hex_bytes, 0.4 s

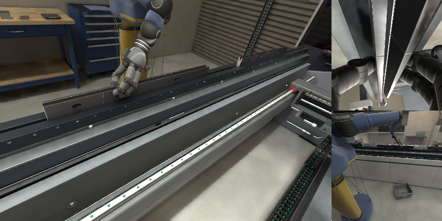R -139 366 587, -40 75 -53, 62 -21 -76, 28, tips 0 -25 176, 15 23 178, -15 28 178. Camera 1421, 8 60 80, 99 -14 0

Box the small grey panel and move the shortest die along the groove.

800800800800800800D798008347F08007BC7ED8007CB7F5
